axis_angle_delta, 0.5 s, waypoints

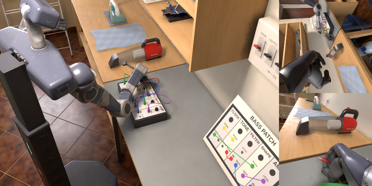R 578 63 847, -20 35 -91, 87 49 0, 0, tips 18 36 105, 19 56 107, 6 44 64, -10 41 57, -22 41 52. L 425 518 1111, 82 0 -57, 0 100 -1, 8, tips 18 -30 107, 18 -64 108, 7 -43 74, -10 -40 66, -21 -39 60. Base. Camera -356 -1067 2053, 49 56 -67, 73 -68 -3

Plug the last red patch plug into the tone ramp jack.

right position: 4.2 4.1 6.3; rotation: 0.98 -0.09 -0.17 0.1; thumb: 0.1 1.0 -0.5; index: 0.2 -1.1 -0.6; middle: 0.0 0.2 -0.2; ring: -0.1 0.1 -0.2; little: 0.0 0.1 -0.2
left position: 0.0 0.0 0.0; gripper: 0.8; thumb: 0.0 0.0 0.0; index: 0.0 0.0 0.0; middle: 0.0 0.0 0.0; ring: 0.0 0.0 -0.1; little: 0.0 0.0 0.0
